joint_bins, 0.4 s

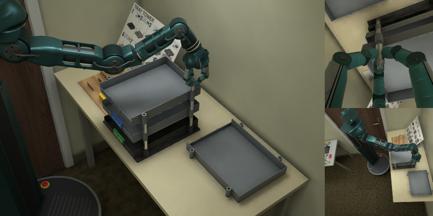R joints -16 65 56 -15 -85 -159, 689 150 297, -2 0 -100, -99 14 2, 9, tips 0 -11 152, 12 7 152, -12 7 152. Torso joints 684. Base. Camera 695 -1142 1363, -7 73 -68, 100 10 0

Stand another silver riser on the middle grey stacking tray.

128 125 128 128 131 129 0 128 128 128 128 128 128 128 128 128 128 128 128 128
